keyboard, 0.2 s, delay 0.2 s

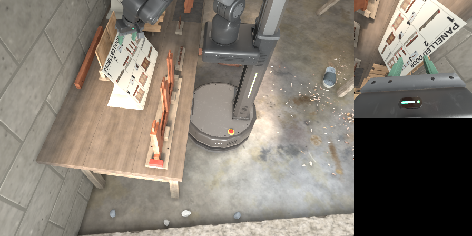R -235 749 913, -33 92 22, -81 -15 -57, 55. Base. Camera 1849, -1 83 55, 100 2 0

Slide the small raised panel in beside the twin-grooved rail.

> a28 f1 w39 k2 e6 l2 x7
